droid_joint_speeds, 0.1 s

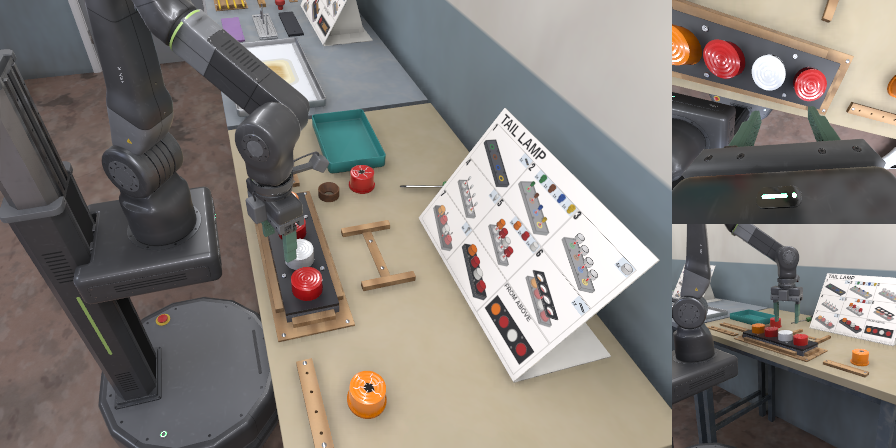R joints 38 16 107 0 57 121, 292 -269 133, 0 0 -100, 35 -94 0, 68. Torso joints 446. Base. Camera 236 -892 760, 18 70 -69, 97 -25 0

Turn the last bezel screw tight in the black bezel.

[-0.02, -0.20, -0.16, 0.00, 0.35, 0.03, 0.02, 0.000, 0.000, 0.000, 0.00]
